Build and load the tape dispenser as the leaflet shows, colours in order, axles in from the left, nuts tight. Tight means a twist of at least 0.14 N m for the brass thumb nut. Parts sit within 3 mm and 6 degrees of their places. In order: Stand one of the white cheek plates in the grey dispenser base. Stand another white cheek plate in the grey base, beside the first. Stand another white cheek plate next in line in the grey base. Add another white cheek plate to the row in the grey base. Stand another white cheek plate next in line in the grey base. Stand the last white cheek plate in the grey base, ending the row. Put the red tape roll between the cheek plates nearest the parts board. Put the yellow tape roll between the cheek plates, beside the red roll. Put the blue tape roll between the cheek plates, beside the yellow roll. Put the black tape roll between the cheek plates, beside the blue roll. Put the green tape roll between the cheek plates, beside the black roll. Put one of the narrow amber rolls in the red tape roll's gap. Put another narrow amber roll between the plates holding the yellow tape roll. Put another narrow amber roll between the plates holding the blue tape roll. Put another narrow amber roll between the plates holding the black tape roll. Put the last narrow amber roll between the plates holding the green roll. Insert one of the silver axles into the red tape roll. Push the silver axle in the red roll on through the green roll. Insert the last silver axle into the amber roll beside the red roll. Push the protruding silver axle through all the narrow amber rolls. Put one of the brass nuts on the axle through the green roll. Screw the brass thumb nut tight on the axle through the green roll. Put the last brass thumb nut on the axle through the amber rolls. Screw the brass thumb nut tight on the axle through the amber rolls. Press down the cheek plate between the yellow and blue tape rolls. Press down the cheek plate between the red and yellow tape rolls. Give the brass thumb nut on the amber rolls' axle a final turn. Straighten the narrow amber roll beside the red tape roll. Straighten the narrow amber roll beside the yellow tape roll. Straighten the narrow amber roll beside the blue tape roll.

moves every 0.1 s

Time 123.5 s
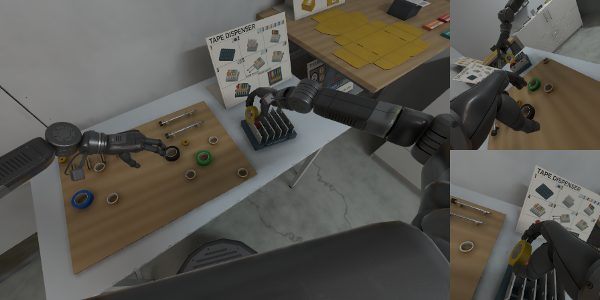C557 R530633381472595509468482593055t515512624i523581625m506582625r490543556l478542551e609577302 L438638330529595508410530469082t515502624i524405625m507405625r490460566l478461560e374579252 E487556

R526503524514503482500 L434507474497504510500e485483474
R517512515510502488500 L433508473497504510500e487483477
R508516506505501494500 L433507473498504510500e490486479
R503513501 L434506473498504510500e492487481
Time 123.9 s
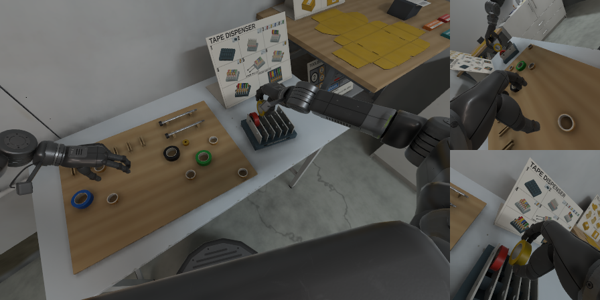C557 R539637389490597524467474591055t515512624i523581625m506582625r490543556l478542551e608579302 L410641319515599504405516474082t515502624i524405625m507405625r490460566l478461560e369573242 E487556

R500506499 L434507474498503510500
R500502499 L439510475497503510500
L452517480498503508500
L467525486498502505500
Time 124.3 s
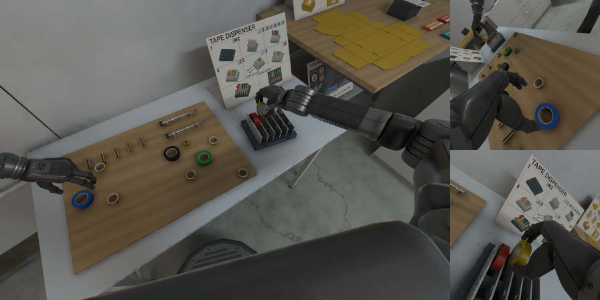C557 R539639389491597524467474591055t515512624i523581625m506582625r490543556l478542551e607581303 L384646309503600501403503478082t515502624i524405625m507405625r490460566l478461560e367570237 E487556

L485525493499501503500
L496519498
L500510500
R501499499
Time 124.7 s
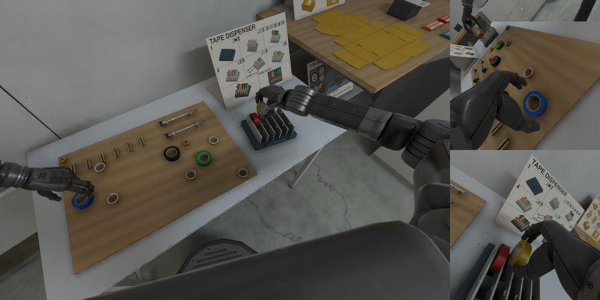C557 R539639389491597524467474591055t515512624i523581625m506582625r490543556l478542551e607581302 L380655307500600500402500479082t515502624i524405625m507405625r490460566l478461560e369574238 E487556

hold
hold
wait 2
R502500500
hold
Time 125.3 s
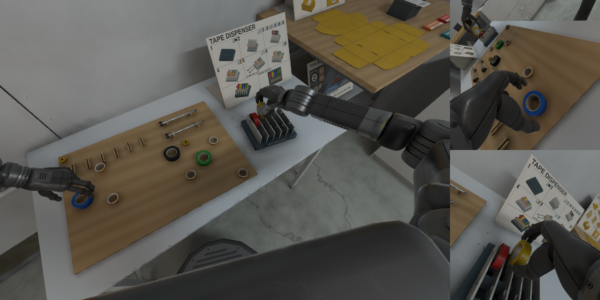C557 R539639389491597524467474591055t515512624i523581625m506582625r490543556l478542551e607581302 L380655308500600500402500479082t515502624i524405625m507405625r490460566l478461560e369574238 E487556

hold
hold
R500500499 L503508500t500495500i500505500m500505500
R500502499501499500500 L504517500
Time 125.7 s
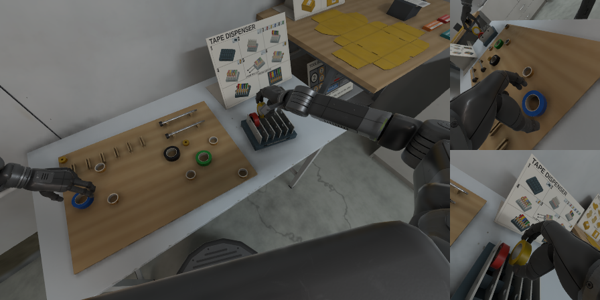C557 R539640389491597524467474591055t515512624i523581625m506582625r490543556l478542551e607581302 L380657308500600500402500479077t515499624i524408625m506407625r490460566l478461560e369574239 E487556

R500504499 L504519500t500495500i500505500m500505500
R501505500t500516498 L502515500t500495500i500505500m500505500e503505507
R500510500 L501509500t500495500i500505500m500505500
R501517499 L501504500t500495500i500505500m500505500
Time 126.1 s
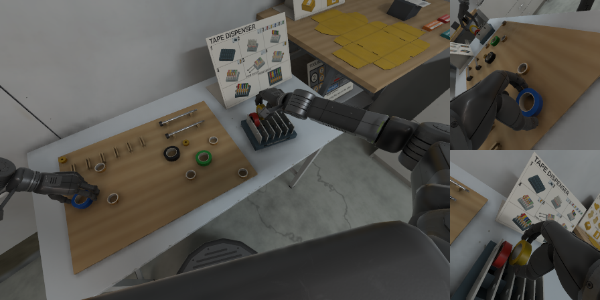C557 R539643390491596525466474590055t515512624i523581625m506582625r490543556l478542551e607582302 L381663308500600500402500479064t515493624i524414625m506413625r490460566l478461560e370577241 E487556

R501521498 L501501499t500496500i500505500m500505500
R501519499 L500500499t500496500i500505500m500505500
R500514499 Lt500496500i500505500m500505500
R501507500 Lt500501500i499500500m500505500
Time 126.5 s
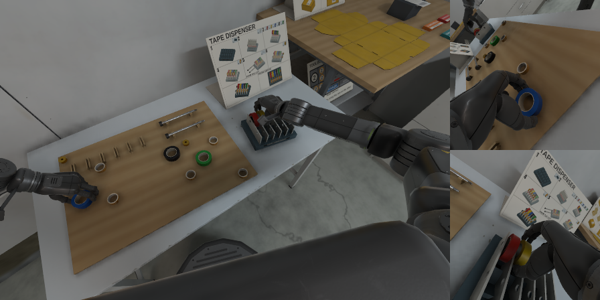C557 R539651389490596525466474590055t515512624i523581625m506582625r490543556l478542551e604586302 L381663308500600500402500479058t515491624i524418626m506418625r490460566l478461560e371577242 E487556

Lt500496500i499501500m500501500
Lt500489499i499504499m500503499r500500498l501500498
Lt501482498i500508499m500506498r500500497
Ll501500497
Lt501483498i499510499m500509498r500500497
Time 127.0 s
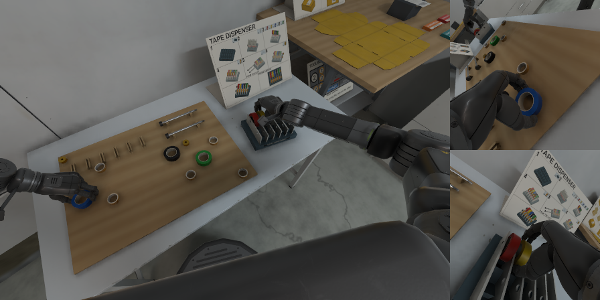C557 R539651389490596525466474590055t515512624i523581625m506581625r490543556l478542551e604587301 L381664308500600500402500479056t515489624i524418625m506418625r490460563l479461558e371577242 E487556

Lr500500497l501500497
Lr500500497
Lm500509499r500500497l500500498
R500500499t500513499i500494500m500494499 L501497500r500500497l500500498
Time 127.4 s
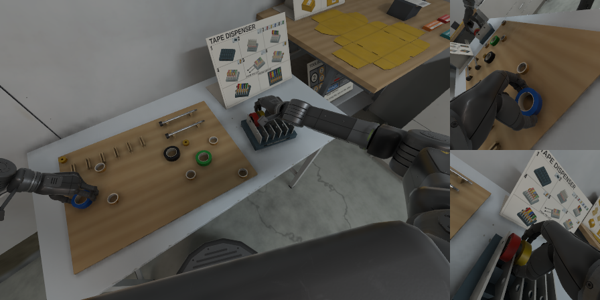C557 R539651389491596525466474590055t515512624i523581625m506581625r490543556l478542551e604587301 L381664308500600500402500479056t515489624i524418625m506419625r490460560l479461555e371577242 E487556

Rt500504500i500498500m500498500 L501491499
R500501499t500499500i500501500m500501500 L502483500r500499498l500499498
Rt500499500i500501500m500501500 L507473502500500499500
Rt500498500i500502500m500502500 L517467506501499497500
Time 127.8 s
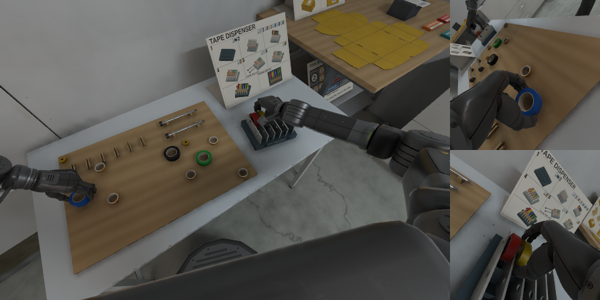C557 R539651389491596525466473590058t515510624i523583625m506583625r490543556l478542551e604587301 L382657308501600500402501479056t516489624i524419625m506419625r491460557l479460552e369575240 E487556

Rt500498500i500502500m500502500 L535472513501498495500r499499499l500499499
R501499500t500495500i500506500m500506500r500499501l500499501 L552481520501497493500
R501493500t500493500i500507500m500509500r500499502l501498505e502493503 L564486525502497491500e505506514
R501485500m500507500r500498506l500499503 L566489525502497490500r500498499l500499499e506507516
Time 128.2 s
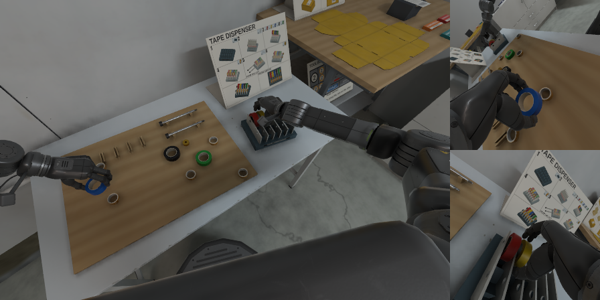C557 R539651389491596525466474590068t515506625i524589625m506589625r490542557l478541552e604586302 L401649316510600502404510475056t516489624i524419625m506419625r490459557l478459551e369574241 E487556

R499473497498500502500m500503500r500499504l501498505 L567489525503497490500e508510519
R494465492495499506500r500499507l500500503 L566489524503496490500e510512520
R485467483489498514500m500499500 L566488525503496490500
R477480473483496521500r500499503l500500502 L565490524502496490500
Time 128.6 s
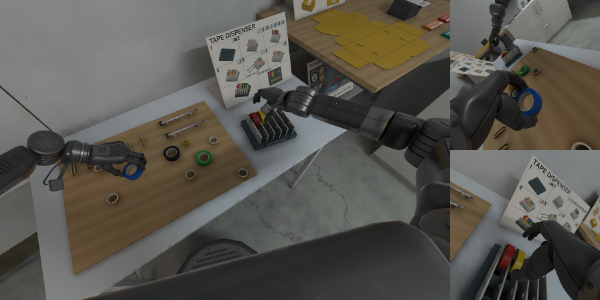C557 R536639386481597517467477592075t515502624i524591625m506592625r490541564l478540557e608579302 L429644327523597506407524471056t516489624i524419625m506419625r490457556l478458551e374579250 E487556

R473489468480495525500r500500502 L564490523502497490500
R471493466479495527500 L561490522503497491500e519514525
R471495466479496527500r500500501l501500501e501510494 L560490522503497491500e521513526
R470496467479496527500e497527489 L559490522502497491500e524514527
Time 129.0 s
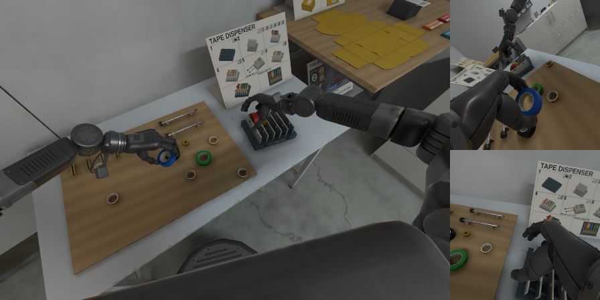C557 R523635372447584488467492594074t515502624i524591625m506592625r490540566l478540558e610577301 L456640336536593510413537468056t516489624i524419625m506419625r490457556l478458551e382585261 E487556

R476498473484496521500 L561490523502496491500e528516528
R488497487492498511500l500499501 L563489524503496490500e532515528
R489499489493499509500 L561494522503497491500e535516526
R479502480489498515500 L553502519502497493500e537518522
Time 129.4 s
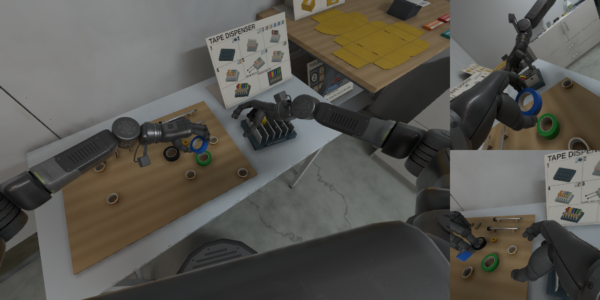C557 R515634363431567473464500593074t515502624i524591625m506592625r490540566l478539560e609584298 L482637346547587514420549465056t516489624i524419625m506419625r490457556l478458551e395591273 E487556

R471507474488497515500 L540509514502498495500e532518515
R469511478493498509500 L523512508
R474512485 L509511502
R481510490499500501500l501500500
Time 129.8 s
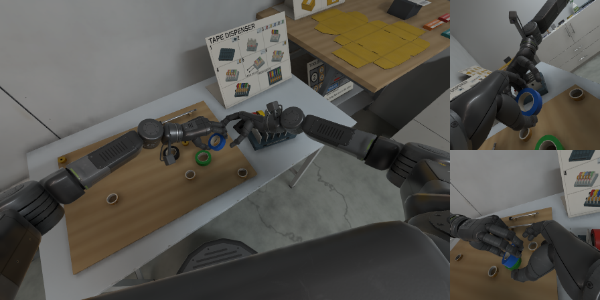C557 R503638354423553464461506592074t515502624i524591625m506591625r490540566l478539560e603593297 L494641351551585516423553464056t516489624i524419625m506419625r490457556l478458551e404597277 E487556

R490505495
R496502497
hold
hold
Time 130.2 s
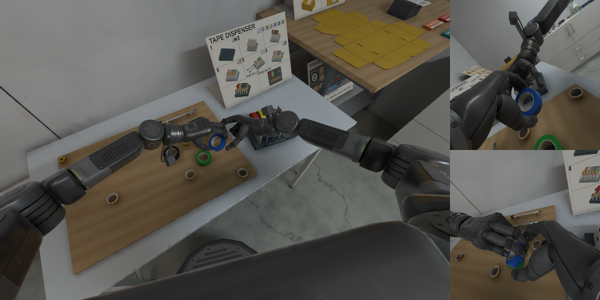C557 R500640353423553464461506592074t515502624i524591625m506591625r490540566l479539560e602594297 L494641351551585516423553465056t516489624i524419625m506419625r490457556l478458551e405597277 E487556

hold
hold
hold
R498499499 L498499499
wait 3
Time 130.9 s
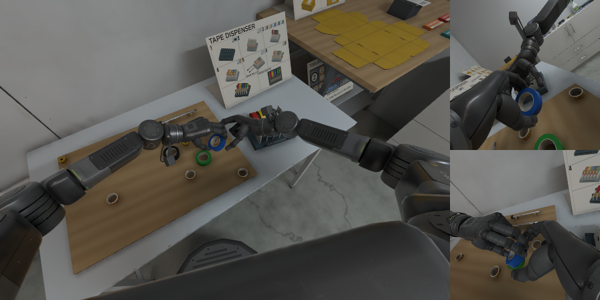C557 R500640353423553464461506592074t515502624i524591625m506591625r490540566l479539560e602594297 L494641351551585516423553465056t516489624i524419625m506419625r490457556l478458551e405597276 E487556

R495501496500501498500t500503500i500496500m500497500
R490502494500501497500t500505500i500495500m500495500
R492501495500501498500i500495500m500495500
R496500497t500505500i500495500m500495500
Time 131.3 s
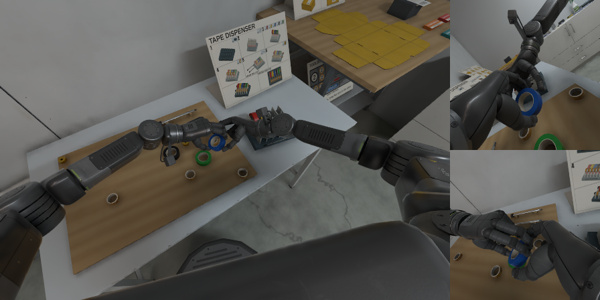C557 R498641352424554465462507592066t515506624i523586625m506587625r490540566l479539560e602592299 L494641351551585516423553465056t516489624i524419625m506419625r490457556l478458551e405597276 E487556

Rt500504500i500495500m500495500
Rt500504500i500495500m500495500
Rt500504500i501500500m500495500
Rt500504500i500501500m500500499
Rt500502500i500498500m500499500
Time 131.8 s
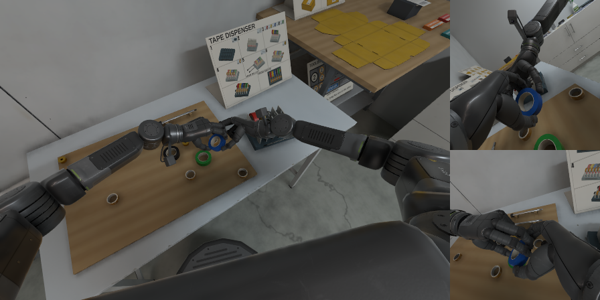C557 R497641352424555465463507592058t515511624i524584625m506583625r490540566l479539560e602592299 L494641351551585516423553465055t516490624i524419625m506419625r490457556l478458551e405597276 E487556

Rt500507500i499495500m500495499r500500498l500500499
Rt501513499i499492500m500491499r500500497l500500497
Rt501515498i499491499m500491498l501500497
Rt501516498i500491499m500491498r500500497
Ri500491499m500490498r500500497l501501497
Lt499487499i499507500m500506499
